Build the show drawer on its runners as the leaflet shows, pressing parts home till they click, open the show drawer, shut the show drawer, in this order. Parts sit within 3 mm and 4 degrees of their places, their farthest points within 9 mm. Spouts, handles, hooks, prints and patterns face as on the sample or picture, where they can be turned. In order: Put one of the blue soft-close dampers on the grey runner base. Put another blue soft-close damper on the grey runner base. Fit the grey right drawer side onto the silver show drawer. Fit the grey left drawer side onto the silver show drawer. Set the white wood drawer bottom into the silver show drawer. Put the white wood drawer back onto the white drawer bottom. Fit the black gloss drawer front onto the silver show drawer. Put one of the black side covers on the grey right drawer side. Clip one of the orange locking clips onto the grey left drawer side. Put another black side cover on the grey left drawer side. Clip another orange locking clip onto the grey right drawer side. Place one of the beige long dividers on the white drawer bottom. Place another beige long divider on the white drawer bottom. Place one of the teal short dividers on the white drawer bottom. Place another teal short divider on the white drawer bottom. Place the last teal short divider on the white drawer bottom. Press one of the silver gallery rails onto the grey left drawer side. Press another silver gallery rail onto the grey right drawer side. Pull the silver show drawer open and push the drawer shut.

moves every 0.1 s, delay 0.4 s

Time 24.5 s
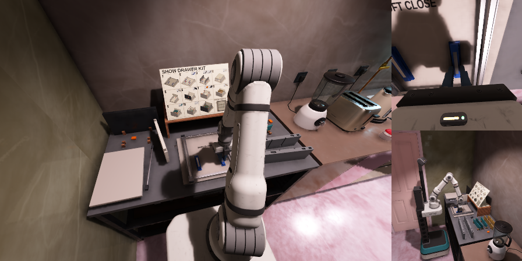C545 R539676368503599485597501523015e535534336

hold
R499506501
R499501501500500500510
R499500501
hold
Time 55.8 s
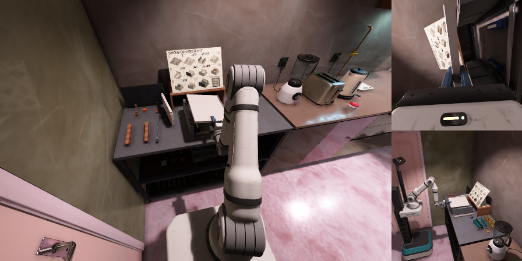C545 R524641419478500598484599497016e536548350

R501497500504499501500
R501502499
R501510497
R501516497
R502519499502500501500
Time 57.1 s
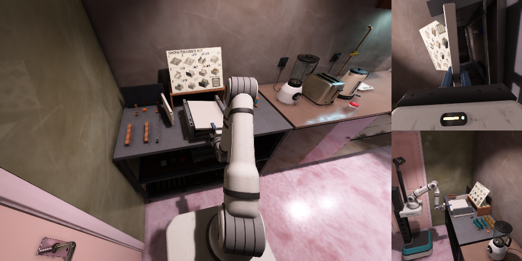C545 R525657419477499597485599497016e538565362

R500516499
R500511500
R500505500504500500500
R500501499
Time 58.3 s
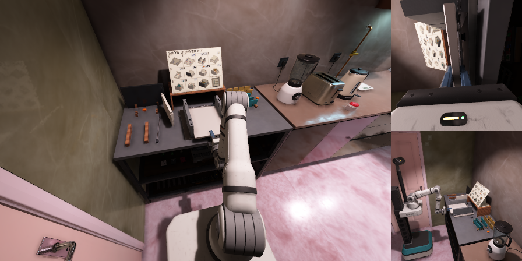C545 R524671419478497597500600503016e538579369

hold
hold
R500500498
R502500492500500500500
R503501486
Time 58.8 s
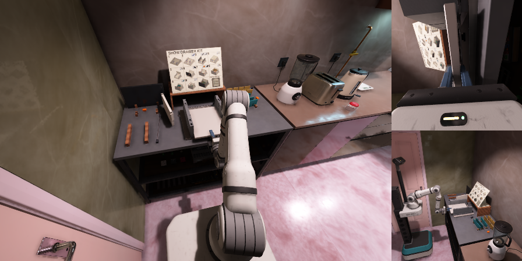C545 R524671419478499597500600501026e538578368

R505500479
R506500477500500499500
R505500482
R502500489
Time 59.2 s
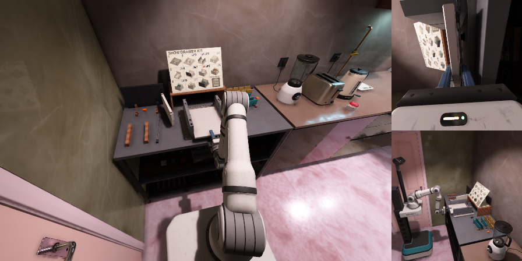C545 R525671417478499597500600501026e539579368

hold
hold
R500500500500500500481
hold
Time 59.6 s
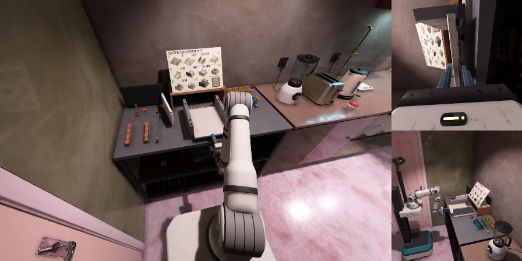C545 R527672409478499597501600501026e542580369

hold
hold
hold
hold
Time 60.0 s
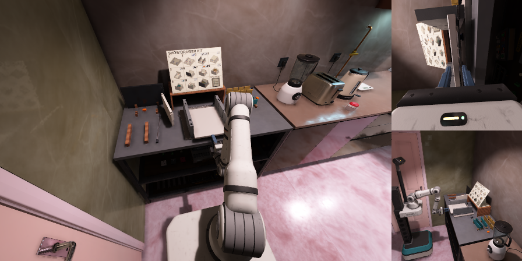C545 R527672408478499597501600501022e542580369

hold
R499499504
R498499509
R497500515
R497500517
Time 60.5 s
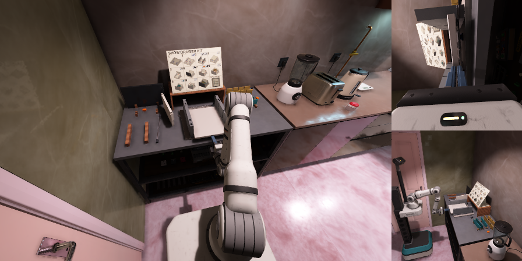C545 R527672408478499597501600501003e542580369

R496500518
R496499517
R497499513
R498499509
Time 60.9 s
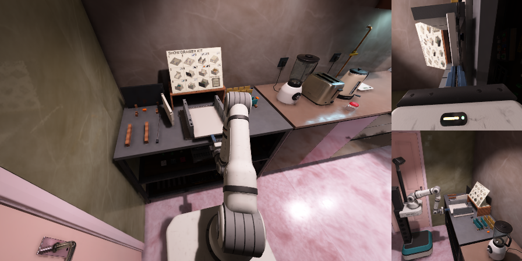C545 R526672414478499597501600501004e540579369

R499500506
hold
hold
R502500492
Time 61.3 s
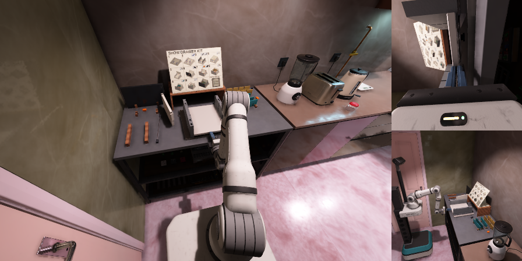C545 R525671418478499597501600501003e538579369

R504498483
R504486481
R504470486500500500528
R502453492
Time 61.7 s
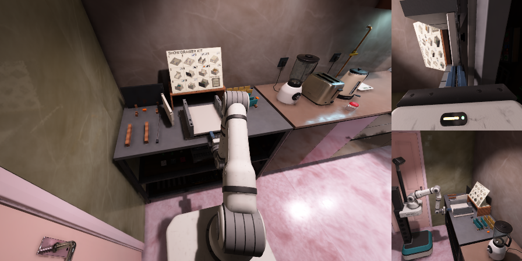C545 R525671416477499597501600501003e539579368

R501442496
R501439496
R501444495
R500459496
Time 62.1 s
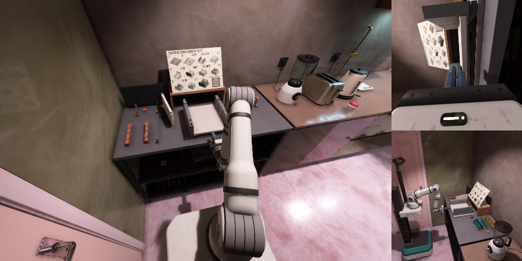C545 R527660412478499597501600501011e541567363

R500474498
R500488500
hold
hold
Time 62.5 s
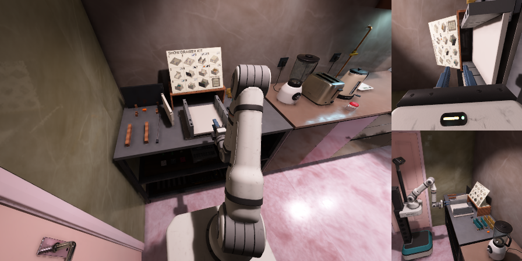C545 R527637410478499597501600501031e539544347

hold
B501500500
B506500500
B513500500
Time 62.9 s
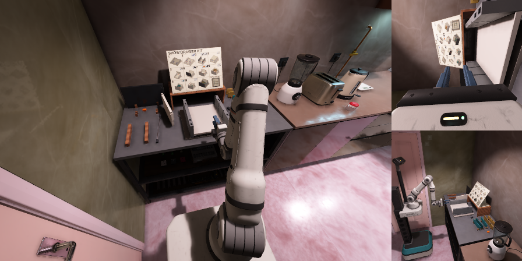C545 R527634410477499597501600501031e539541344

B519500500
B525500501
B531500501
B536500501
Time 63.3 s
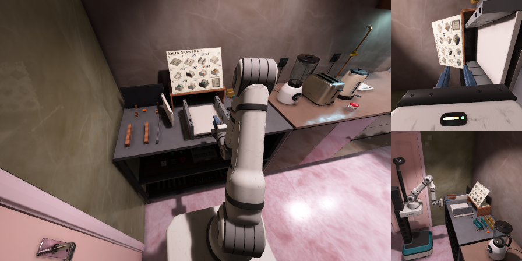C545 R527634410477499597501600501031e539541344

B540500501
B544500502
B547500502
B549500502
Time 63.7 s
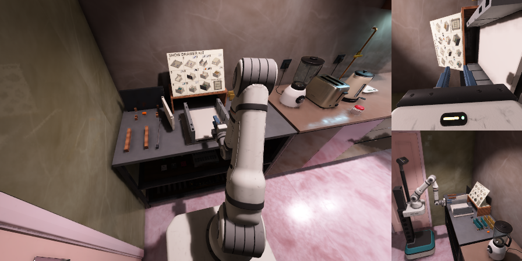C545 R527634410477499597501600501031e539541344

B549500503
B549500503
B549501503
B547501503
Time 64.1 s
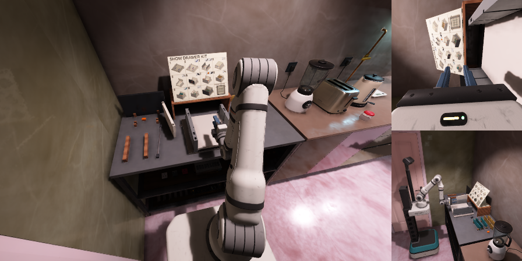C545 R527634410477499597501600501031e540541341

B544501502
B540501501
B536501500
B531501499
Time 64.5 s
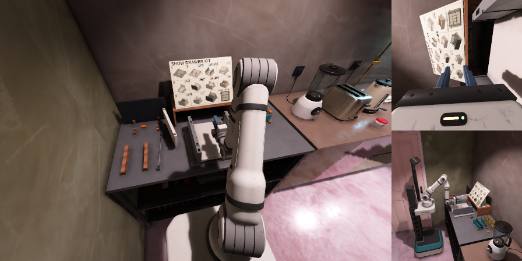C545 R527634410477499597501600501031e539541343

B525501498
B518502497
B512501497
R500499499
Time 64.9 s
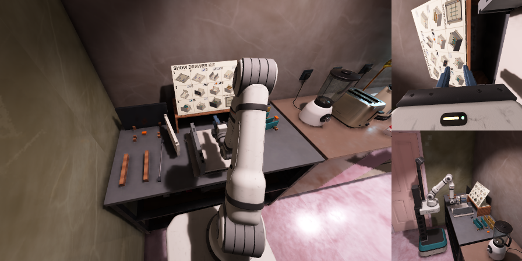C545 R527634410477499597501600501031e539541344

hold
hold
hold
hold
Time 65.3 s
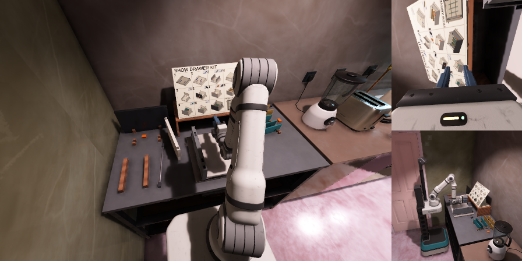C545 R527634410477499597501600501031e539541344

R497495502499500497500 B500500500
R493491504498499493500
R484494508494497485500
R476501512489495477500
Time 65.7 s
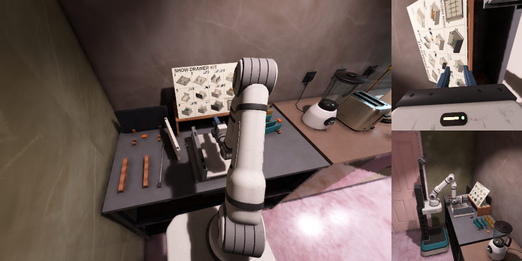C545 R527634410477499597501600501031e539541344

R471507511485493473500
R469511508483492472500
R469511504483491472500
R468511502483489473500
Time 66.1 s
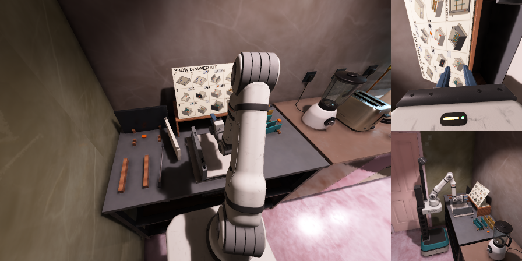C545 R520632414475512596522597493031e534534336

R469510498482488474500
R469509495482487474500
R470508492481485475500
R470508490480484477500
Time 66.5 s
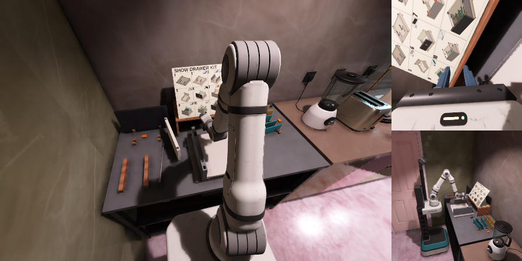C545 R505638416475548584565573478031e526527325

R470506488480483479500
R470505487480482481500
R472504484479482482500
R472504481478481483500
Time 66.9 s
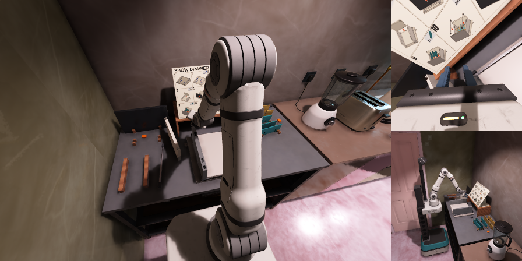C545 R494640413480573565588542479031e520524319

R473502480477481485500
R475500479476481487500
R477499478474481489500
R478499478474481491500
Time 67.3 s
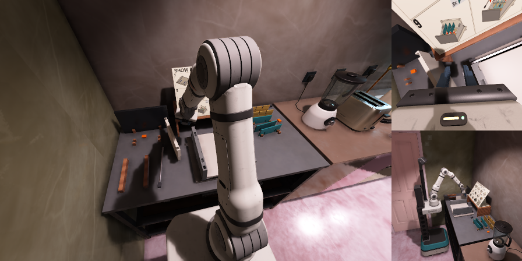C545 R482642407490593536599512497031e513526320

R481500479474482493500
R486501481476484494500
R493504484481489496500
R499506487488494497500
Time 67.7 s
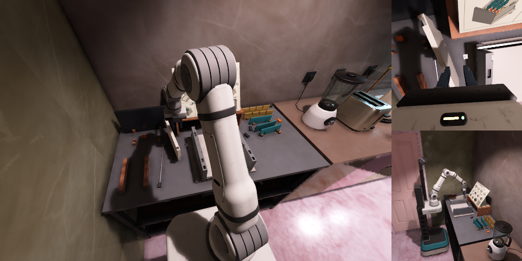C545 R471642398502600500597498524031e505532327

R501504492494498499500
hold
R501500500
hold
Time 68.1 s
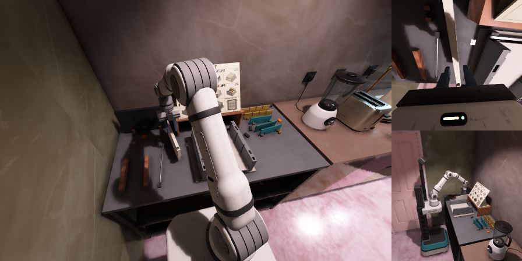C545 R468644391512596473591500540031e499540335

hold
hold
R501506497
R502513495
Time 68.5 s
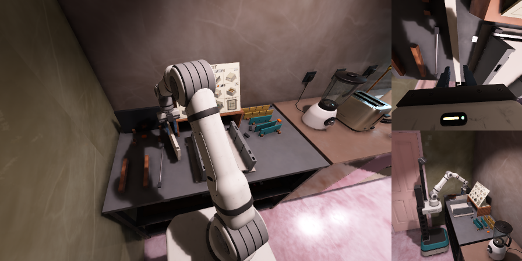C545 R468644390512595472591501541031e499541335

R503520493
R503523493
R502520494
R502513496
R501506497
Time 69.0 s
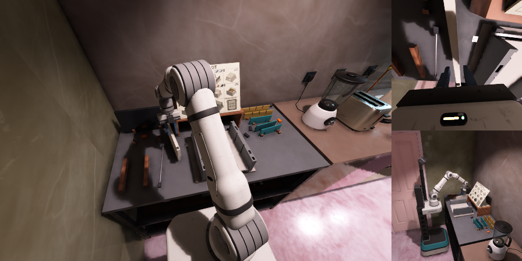C545 R468648389512595472591501541031e499541336

hold
hold
R500499500500500499468
hold
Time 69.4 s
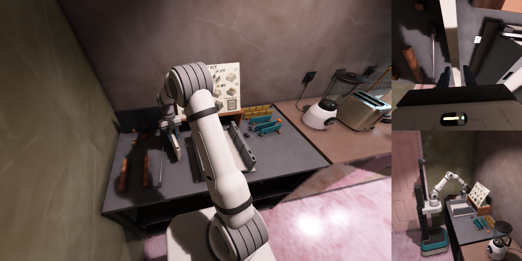C545 R470655386512595472591501541031e498543337

R500500500500500500500
hold
hold
hold
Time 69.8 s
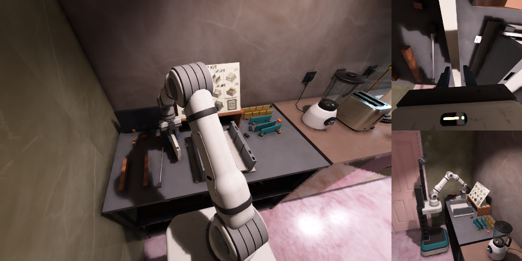C545 R469655386512595472591500541031e498543337

R500500500
hold
hold
R500490500
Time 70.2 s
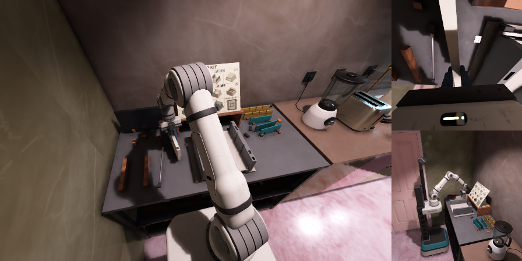C545 R469655386512595472591500541016e498543337

R501476500500499500500
R504457501500496501500
R509443501500491501500
R517438503500485501500
R526440506499479501500
R537448510499473501500
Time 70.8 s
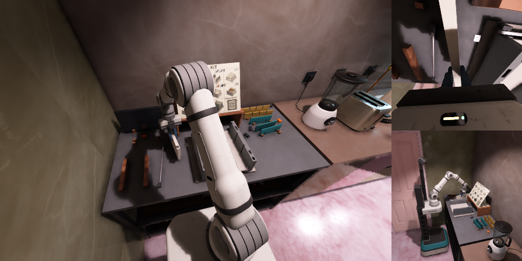C545 R470649386513595471591500542016e500539334

R546457514499469501500
R554469517500468501500
R558479520500467501500
R560489523501468501500
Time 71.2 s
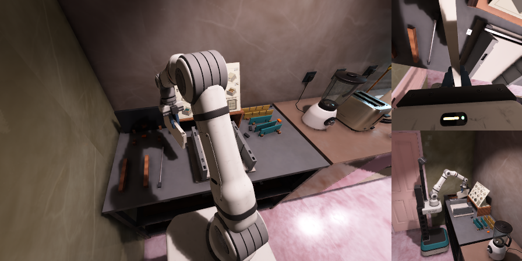C545 R478624389518595474577503563016e507531326

R561497525502470501500
R561503527502472500500
R559507527502473500500
R555511528502474500500
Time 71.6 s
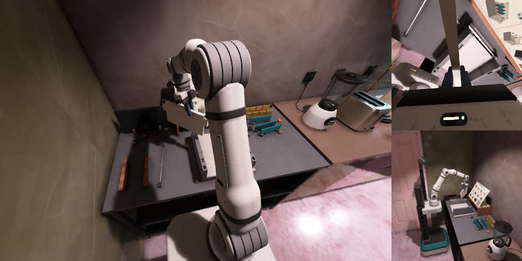C545 R505612398528595486533504594016e516526322

R548513527503477500500
R533515519502484500500
R517514510501491500500
R505509504
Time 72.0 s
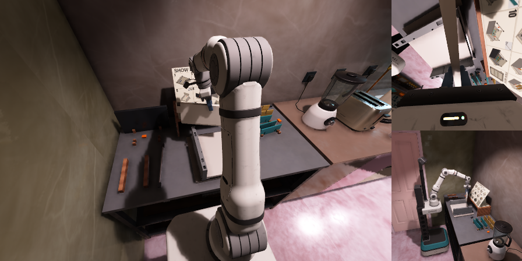C545 R527614408530595498498503600016e525526323

hold
hold
hold
R500502500
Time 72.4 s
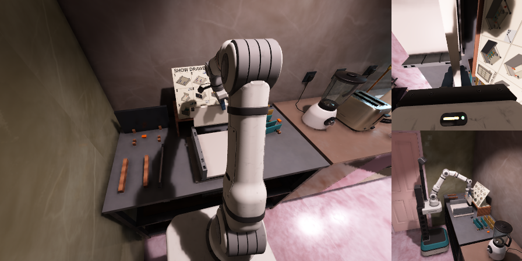C545 R539620415530595506478501597016e528527326

R501506500
R501511500
R500512500500500501500
R499508500
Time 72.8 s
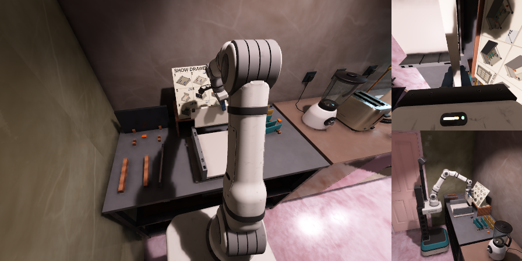C545 R539620416530595506478500597016e528527326

hold
R500499499
hold
R500500499
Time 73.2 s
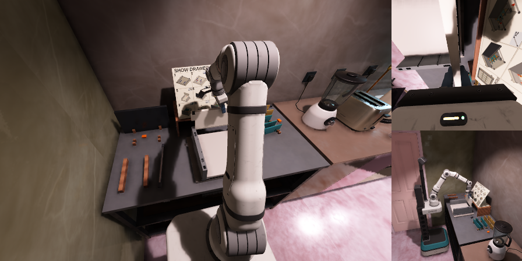C545 R539625416530595506478500598016e528528328

R500506500
R499513500
R500522500
R500527500
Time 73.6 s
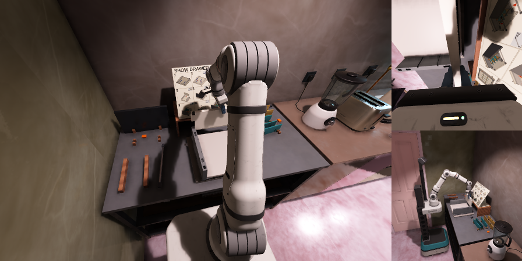C545 R539625416530595507478500598016e528528328

R500526499
R499521499
R499515499
R500510500
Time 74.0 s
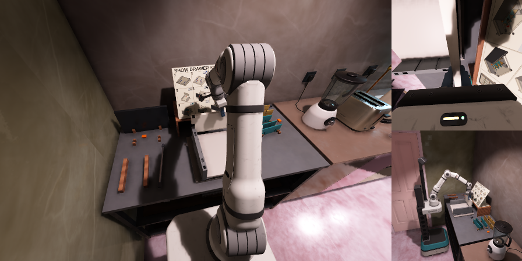C545 R539634416530595506478500598016e528531331

R500504500
hold
hold
hold
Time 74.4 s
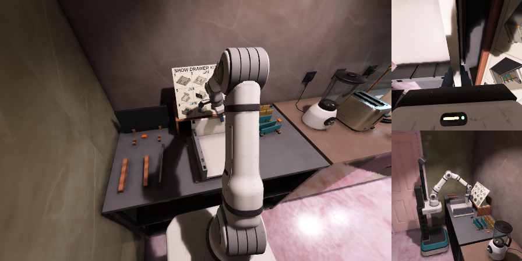C545 R539642416530595507478500597016e527533335

R500502499500500500510
R500501499500500500509
hold
R500500500
R500498500
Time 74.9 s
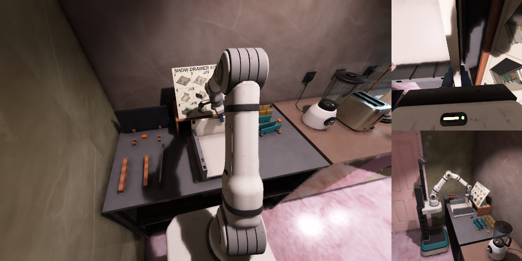C545 R539642416530595507478500597020e527533335

R500490500
R499480500
R495467500500500501500
R488458500500500502509
R473457501500500504500
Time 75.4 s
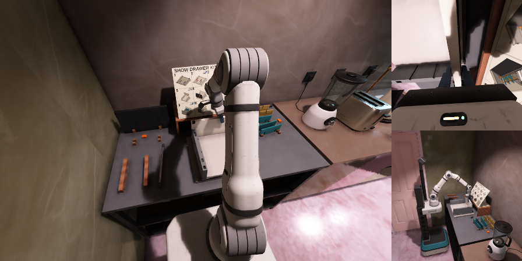C545 R539641416530595507478500597025e527533334

R458462501500500506500
R447468502500500508500
R443473502500500508500
R441477502500500508500
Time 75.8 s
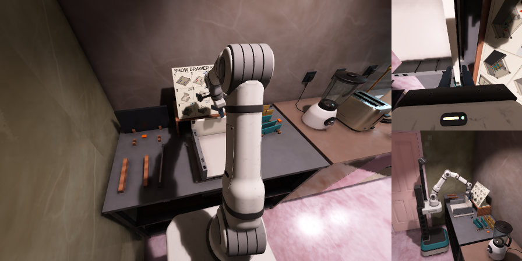C545 R533625416527596507478499598028e526528328

R439481502500501508500
R438485502500501508500
R438487502500501509500
R437489503500501509500
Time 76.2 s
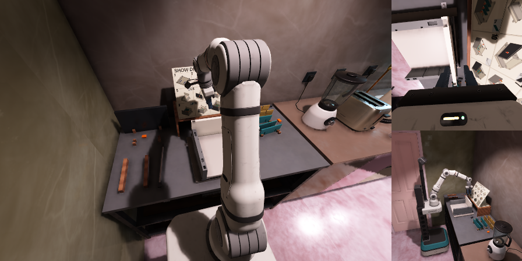C545 R513613417518598507478497598034e520527325

R437492504499501509500
R436496506499501510500
R436498507499501510500
R437501508499501511500
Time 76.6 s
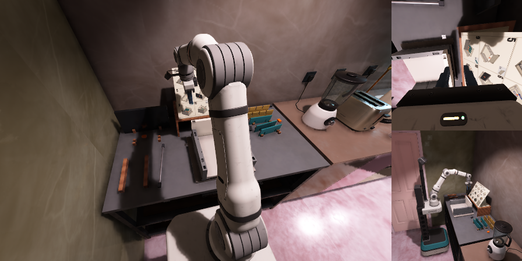C545 R486607417506600507480495598034e512530327

R437505510498500511500
R439511514498500512500
R441517518497499514500
R446525521497498515500
